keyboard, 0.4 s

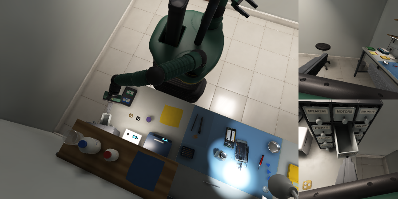R -291 1153 317, -34 79 -51, -94 -28 19, 0. L 723 960 997, 74 19 -64, -65 -3 -76, 110. Base. Camera 2083, -1 95 33, 100 1 0

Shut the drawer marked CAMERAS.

R> a3 f1 s17
